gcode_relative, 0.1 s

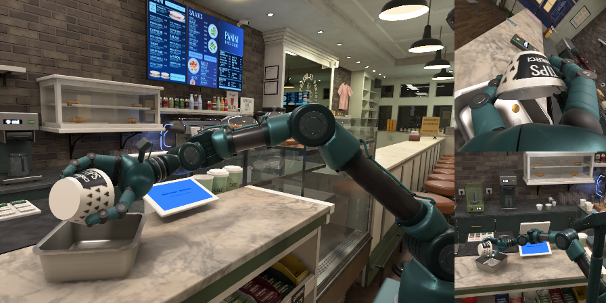R 533 666 144, 3 98 -21, 80 10 59, 86, tips 0 -53 144, 35 39 147, 12 48 147, -12 53 146, -35 50 146. Camera -10 875 301, 65 -75 -12, -75 -66 3

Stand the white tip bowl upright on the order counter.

G91 G1 X-0.4 Y-1.1 Z0.7 A-1.0 B-2.0 C1.0 S70.8
